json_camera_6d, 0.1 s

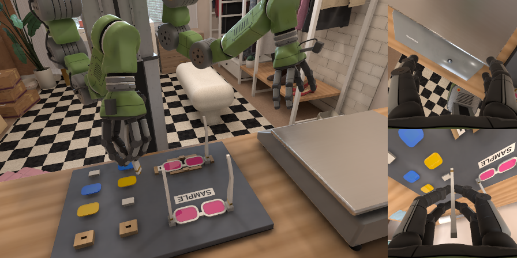R -148 64 520, 4 98 19, 96 2 -27, 0, tips 18 -7 145, 18 8 146, -18 4 145, -18 -5 145. L 298 -98 678, 30 91 30, -72 42 -56, 126, tips 18 74 147, 18 -74 147, -18 -74 147, -18 74 147. Base. Camera 469, -4 -84 -55
{"right": {"position": [-0.148, 0.064, 0.520], "rotation": [0.268, -0.194, 0.944, 0.963, 0.016, -0.270], "gripper": 0.000, "thumb": [0.018, -0.007, 0.145], "index": [0.018, 0.008, 0.146], "middle": [-0.018, 0.004, 0.145], "ring": [-0.018, -0.005, 0.145]}, "left": {"position": [0.298, -0.098, 0.678], "rotation": [0.630, 0.046, -0.775, -0.717, 0.418, -0.558], "gripper": 0.126, "thumb": [0.018, 0.074, 0.147], "index": [0.018, -0.074, 0.147], "middle": [-0.018, -0.074, 0.147], "ring": [-0.018, 0.074, 0.147]}, "base": [0.000, 0.000, 0.000]}

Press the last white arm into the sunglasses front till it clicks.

{"right": {"position": [-0.121, 0.052, 0.548], "rotation": [0.021, -0.143, 0.990, 0.992, -0.123, -0.039], "gripper": 0.000, "thumb": [0.018, 0.022, 0.126], "index": [0.018, -0.033, 0.114], "middle": [-0.018, -0.036, 0.112], "ring": [-0.018, 0.034, 0.113]}, "left": {"position": [0.298, -0.098, 0.678], "rotation": [0.630, 0.045, -0.775, -0.717, 0.417, -0.559], "gripper": 0.126, "thumb": [0.018, 0.074, 0.147], "index": [0.018, -0.074, 0.147], "middle": [-0.018, -0.074, 0.147], "ring": [-0.018, 0.074, 0.147]}, "base": [0.000, 0.000, 0.000]}
